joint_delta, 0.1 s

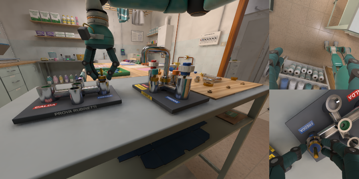R joints 101 64 -70 102 -85 88 -164, 507 -172 943, 3 3 -100, 71 70 4, 29, tips 0 -24 145, 12 23 147, -12 23 146. L joints 100 118 -49 124 -56 106 -51, 301 380 1116, 0 0 -100, 0 -100 0, 126, tips 0 75 145, 12 -74 147, -12 -74 147. Torso joints 433. Base. Head -38 20. Camera 177 -57 1010, 74 -58 -34, -62 -79 0

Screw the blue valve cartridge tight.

R500498500498500502491501t500501500i500500500m500500500 B500500500 E501500
